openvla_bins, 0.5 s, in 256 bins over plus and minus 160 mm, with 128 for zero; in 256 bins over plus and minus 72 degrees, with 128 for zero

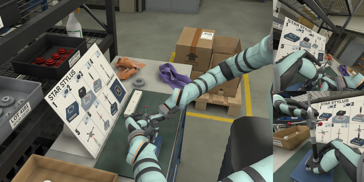R 33 183 983, -19 97 -18, -96 -15 23, 25, tips 13 13 104, 13 64 105, 5 38 52. L 26 88 905, 52 -26 81, 84 31 -44, 10, tips 13 -24 104, 13 -55 105, 6 -36 62. Base. Camera 1649, -2 -81 -59

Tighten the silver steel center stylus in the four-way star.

128 128 128 128 128 128 30 128 128 128 128 128 128 128 128 128 131 128 129 128 122 123 35 128 127 128 128 128 128 128 128 128 128 128 128
